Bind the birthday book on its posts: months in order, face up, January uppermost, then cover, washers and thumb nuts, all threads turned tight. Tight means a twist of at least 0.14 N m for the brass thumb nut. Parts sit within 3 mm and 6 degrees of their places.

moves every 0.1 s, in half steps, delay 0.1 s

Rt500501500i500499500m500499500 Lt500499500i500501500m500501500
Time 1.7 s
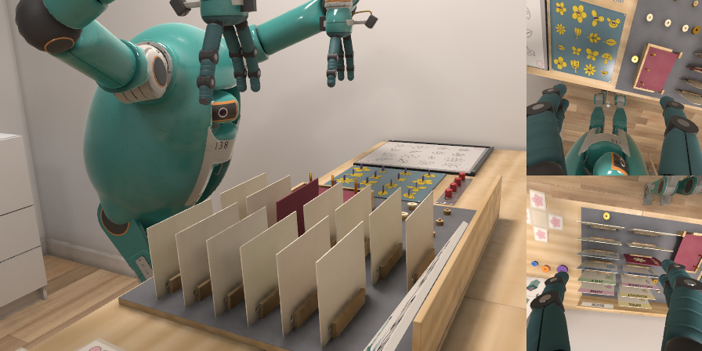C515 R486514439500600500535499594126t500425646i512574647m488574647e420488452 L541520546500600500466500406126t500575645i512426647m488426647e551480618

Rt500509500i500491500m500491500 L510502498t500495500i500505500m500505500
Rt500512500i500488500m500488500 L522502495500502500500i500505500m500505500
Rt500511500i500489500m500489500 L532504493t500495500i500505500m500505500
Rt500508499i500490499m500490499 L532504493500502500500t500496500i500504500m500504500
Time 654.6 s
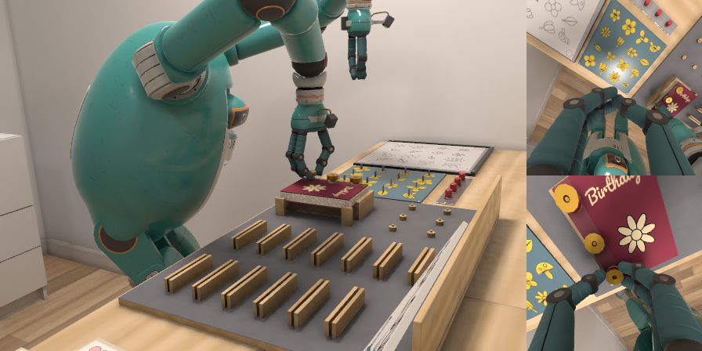C515 R523568524500600500411500454019t500480646i512514647m488517646e502479459 L556520572500600500502500400000t500505644i512496647m488496647e535488638

R501498502500616500500t500513495i500492497m500488496
R500500500500618500500t500509497i500496498m500491497
R500500500499618498500e499494503
R500498500499618498500t500509497i500495498m500490497
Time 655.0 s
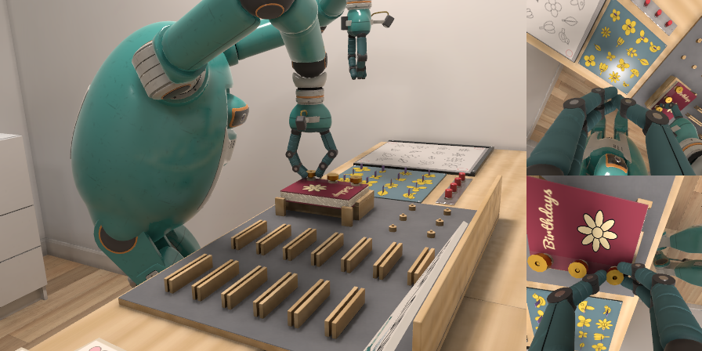C515 R523568524499600500408499540015t500482645i512512646m488515647e502478460 L556520572500600500502500400000t500505644i512496647m488496647e535487638

R502498499499620498500t500511496i500493497m500489496e499496503
R502500499498618501500t500512495m500488495
R502500499500618500500t500510496m500488496e500500500
R502498499499618498500t500511496m500487496
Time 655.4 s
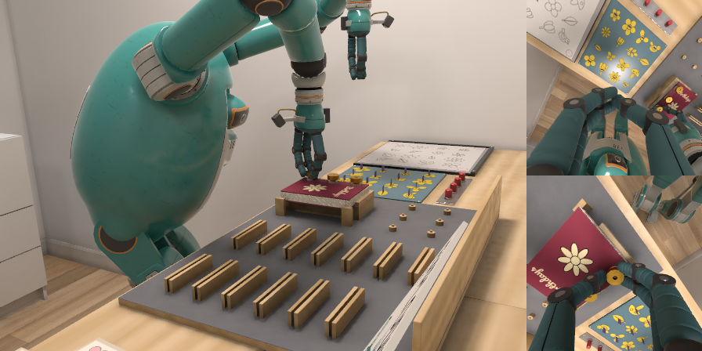C515 R522568524499600500473500596015t500482645i512513646m488516647e502477460 L556520572500600500502500400000t500505644i512496647m488496647e535488638

R502500499497618499500
R502500499497618499500
R502500499499618498500m500487495e498496501
R501500497499618498500
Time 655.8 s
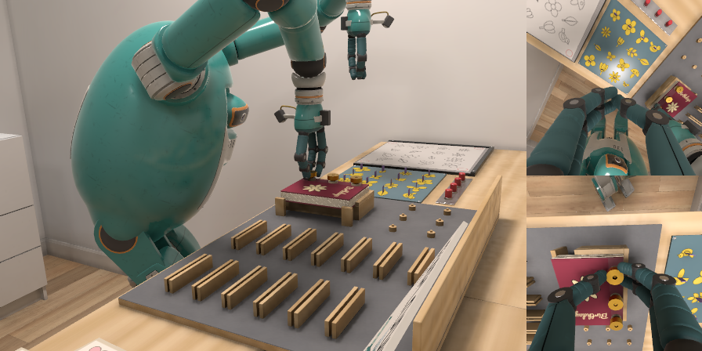C515 R522568525500600500558500581015t500482645i512513646m488515647e502476461 L556520572500600500502500400000t500505644i512496647m488496647e535487638

R501500497500618500500
R501500497500618500500e499496503
R501500497497618499500
R501500497497618499500
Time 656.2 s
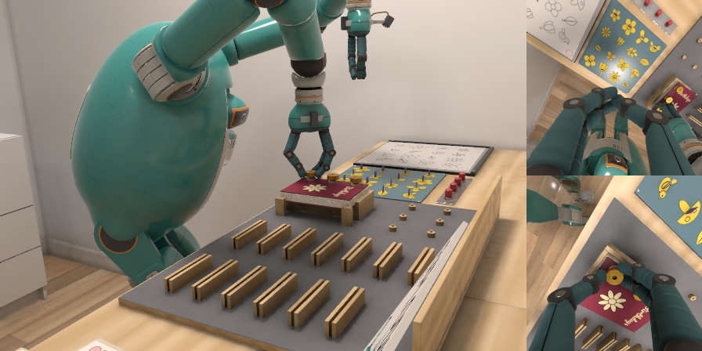C515 R522568525500600501600500505015t500482645i512512645m488515647e502475462 L556520572500600500502500400000t500505644i512496647m488496647e535487638

R501500497500620500500e497494504
R499500498500618500500
R499500498500618500500t500510496i500496499m500489496e499498503
R499500498497618499500t500511496i500495499m500488496
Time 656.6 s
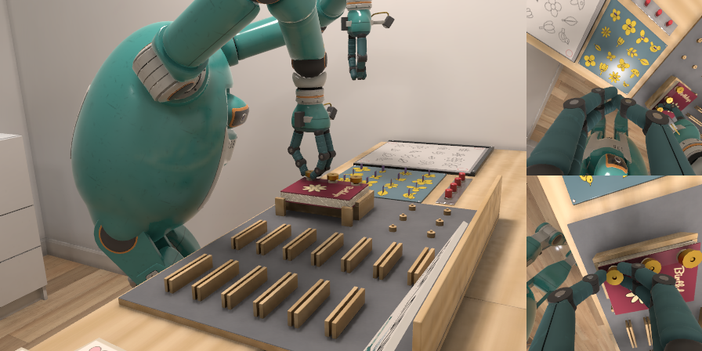C515 R523568525500600500566500425015t500482645i512512645m488515647e501473463 L556521572500600500502500400000t500505644i512496647m488496647e535488638

R497500499497610499500t500510496i500496499m500489496
R497500499500568500500t500512495i500494498m500488495
Rt500509496i500495498m500490496
R497500499500498500500t500503499i500498499m500497499
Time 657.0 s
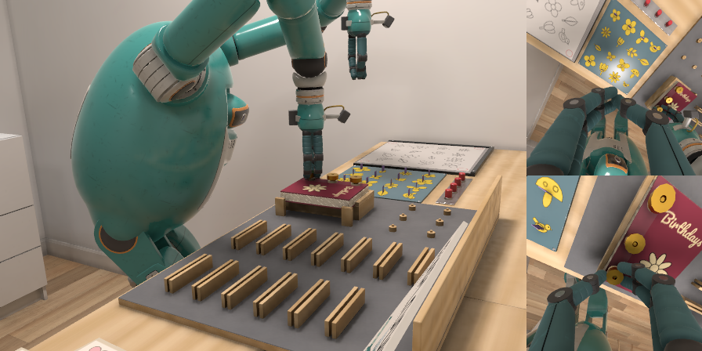C515 R523568525500600500499500400015t500482645i512512646m488515647e501471464 L557520572500600500502500400000t500505644i512496647m488496647e535487638

R498500501500484500500t500499500i500501500m500501500e501506497
R498500501500448500500t500498500i500503500m500503500
R497500499500412500500t500497500i500503500m500504500
R497498499501392502500t500496500i500504500m500504500e501512493
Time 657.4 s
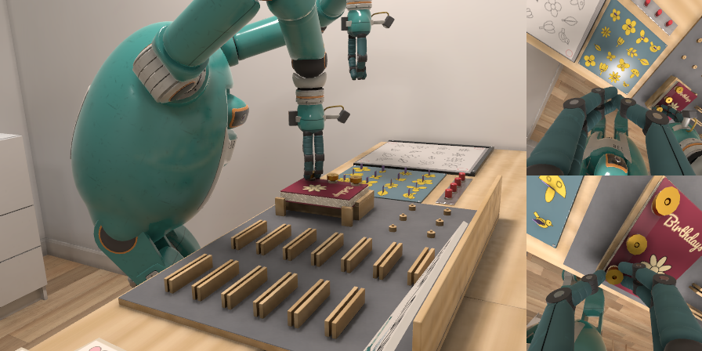C515 R523569525500600500516500401018t500480645i512514646m488516647e501472464 L556521572500600500502500400000t500505644i512496647m488496647e535488638

R500500500501384502500t500498500
R502500499501382502500t500501500i500503500m500503500
R500500500500382500500t500501500i500504500
R500500500500382500500e501510493
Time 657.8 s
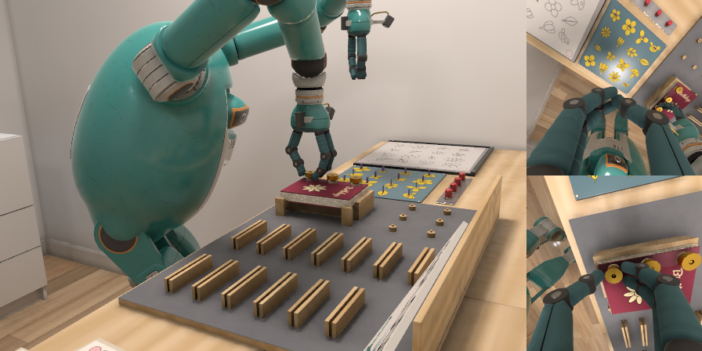C515 R523568524499600500585500447025t500477645i512518646m488520647e501474463 L556520572500600500502500400000t500505644i512496647m488496647e535487638

R499500498501384502500
R499500498501382502500
R500500500501382502500e500506496
R501500502501382502500
